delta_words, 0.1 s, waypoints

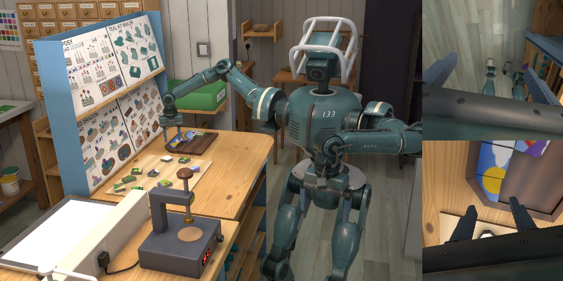R -232 818 1971, -1 100 0, 99 1 17, 54. L 281 676 1045, 0 100 0, -82 0 57, 110. Base. Camera 886, -2 39 92, 100 5 0

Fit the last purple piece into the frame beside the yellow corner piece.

R left 8 up 7 near 62 ccw 29 open 1 L right 0 B500500500
